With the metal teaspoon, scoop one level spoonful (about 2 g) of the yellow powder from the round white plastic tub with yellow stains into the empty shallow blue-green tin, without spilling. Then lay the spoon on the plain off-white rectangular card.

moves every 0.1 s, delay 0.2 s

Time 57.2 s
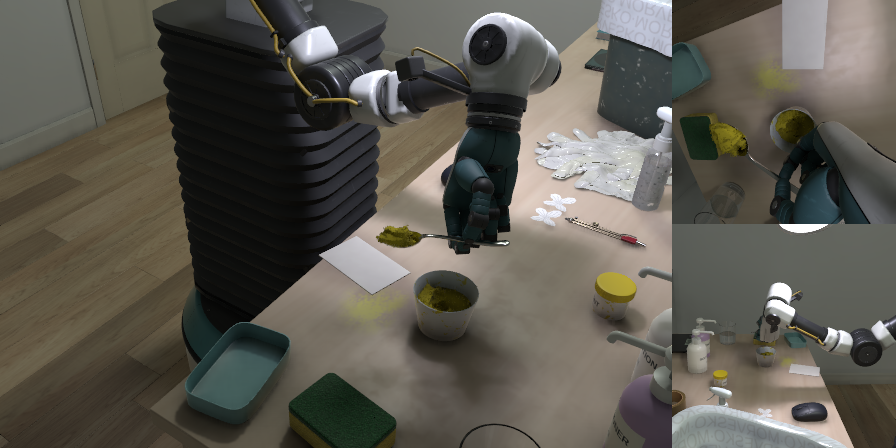C534 R535602389493538408487591539000t518538606i519550607m506545563r490543556l478542551e499593476

R469495480500511500500
R469496480500511500500
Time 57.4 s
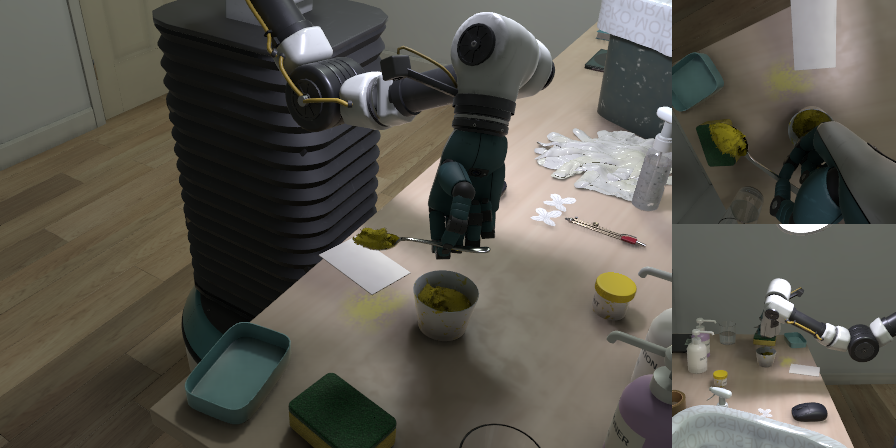C534 R526600383484538409491591540000t518538606i519550607m506545563r490543556l478542551e495591470

R469497480501511499500
R469498480500511499500
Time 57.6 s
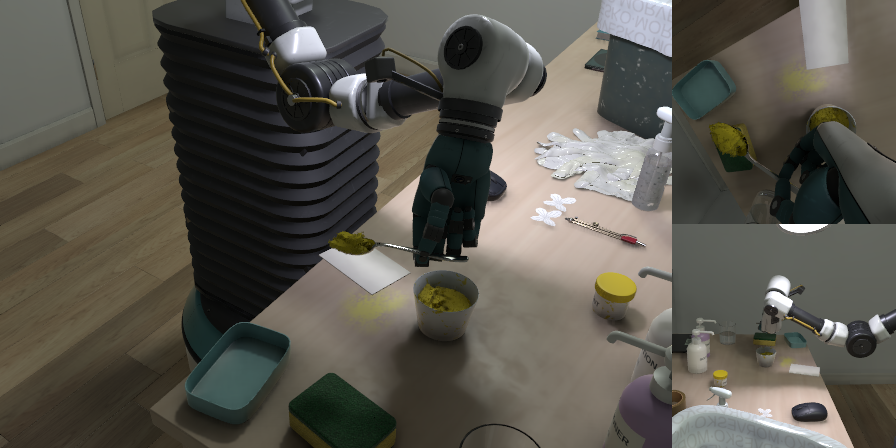C534 R520599379477538410494591540000t518538606i519550607m506545563r490543556l478542551e492589466

R469500480500512499500
R469503480500512499500
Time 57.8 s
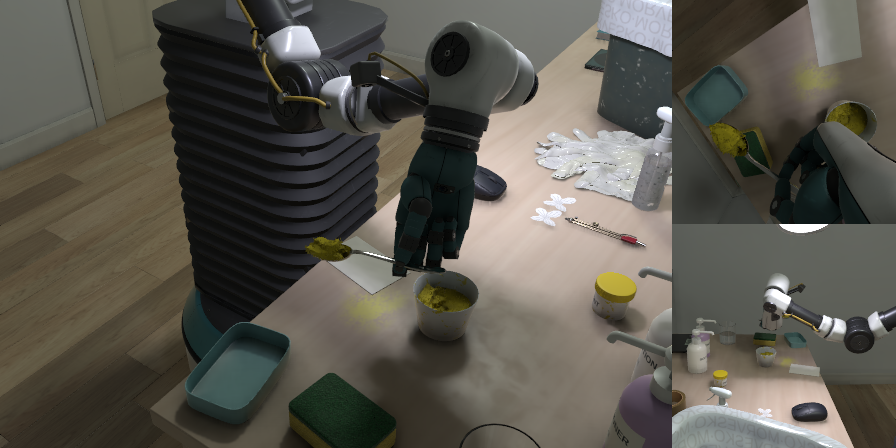C534 R513599374471539413498591541000t518538606i519550607m506545563r490543556l478542551e489587462

R470504480500512499500
R472507481500512499500
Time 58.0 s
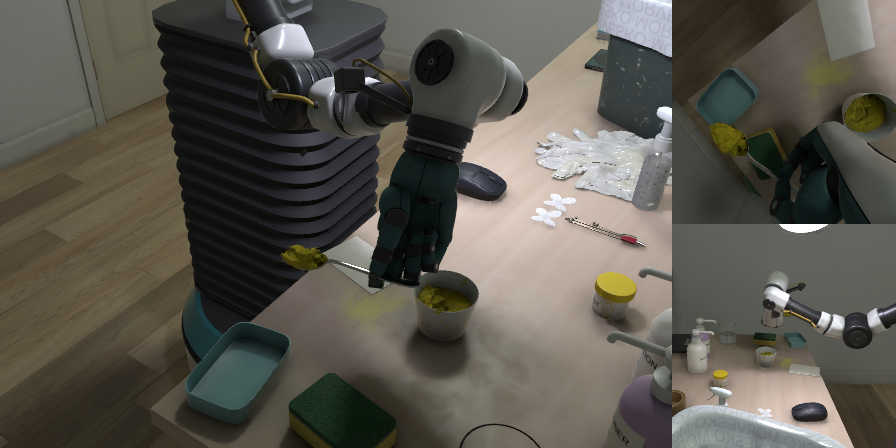C534 R507600370463539416502591541000t518538606i519550607m506545563r490543556l478542551e487585459

R476511484500511499500
R480513487499510499500
